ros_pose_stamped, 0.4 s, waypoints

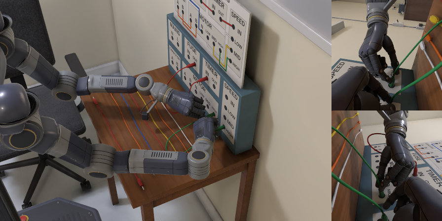R 664 -197 71, 76 29 -58, -1 90 44, 9, tips 16 30 124, 15 64 125, 6 43 74, -10 40 66, -21 39 59. L 663 -124 71, 77 -28 -58, -1 90 -44, 0, tips 15 -38 125, 16 -55 126, 7 -43 74, -10 -40 66, -21 -39 59. Base. Camera 137 -1064 1120, 27 67 -69, 91 -41 -3
right_pose: {position: {x: 0.6640, y: -0.1975, z: 0.0712}, orientation: {x: 0.090, y: 0.884, z: 0.207, w: 0.410}}
right_gripper: {position: 0.0092}
right_thumb: {thumb_x: 0.0155, thumb_y: 0.0297, thumb_z: 0.1239}
right_index: {index_x: 0.0154, index_y: 0.0642, index_z: 0.1254}
right_middle: {middle_x: 0.0062, middle_y: 0.0435, middle_z: 0.0742}
right_ring: {ring_x: -0.0100, ring_y: 0.0402, ring_z: 0.0659}
right_little: {little_x: -0.0213, little_y: 0.0394, little_z: 0.0592}
left_pose: {position: {x: 0.6634, y: -0.1236, z: 0.0709}, orientation: {x: -0.098, y: 0.883, z: -0.203, w: 0.412}}
left_gripper: {position: 0.0000}
left_thumb: {thumb_x: 0.0150, thumb_y: -0.0383, thumb_z: 0.1252}
left_index: {index_x: 0.0161, index_y: -0.0546, index_z: 0.1264}
left_middle: {middle_x: 0.0065, middle_y: -0.0431, middle_z: 0.0738}
left_ring: {ring_x: -0.0099, ring_y: -0.0403, ring_z: 0.0662}
left_little: {little_x: -0.0210, little_y: -0.0389, little_z: 0.0593}
base: {forward: 0.0000, left: 0.0000, turn_left: 0.000}

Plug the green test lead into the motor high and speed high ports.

right_pose: {position: {x: 0.6642, y: -0.1977, z: 0.0710}, orientation: {x: 0.090, y: 0.884, z: 0.207, w: 0.410}}
right_gripper: {position: 0.0091}
right_thumb: {thumb_x: 0.0153, thumb_y: 0.0298, thumb_z: 0.1239}
right_index: {index_x: 0.0154, index_y: 0.0640, index_z: 0.1253}
right_middle: {middle_x: 0.0061, middle_y: 0.0436, middle_z: 0.0744}
right_ring: {ring_x: -0.0101, ring_y: 0.0404, ring_z: 0.0652}
right_little: {little_x: -0.0214, little_y: 0.0387, little_z: 0.0598}
left_pose: {position: {x: 0.6719, y: -0.1207, z: 0.0730}, orientation: {x: -0.099, y: 0.883, z: -0.203, w: 0.412}}
left_gripper: {position: 0.0003}
left_thumb: {thumb_x: 0.0175, thumb_y: -0.0636, thumb_z: 0.1152}
left_index: {index_x: 0.0204, index_y: -0.0296, index_z: 0.1158}
left_middle: {middle_x: 0.0066, middle_y: -0.0432, middle_z: 0.0691}
left_ring: {ring_x: -0.0099, ring_y: -0.0403, ring_z: 0.0615}
left_little: {little_x: -0.0202, little_y: -0.0399, little_z: 0.0551}
base: {forward: -0.0002, left: 0.0000, turn_left: 0.000}
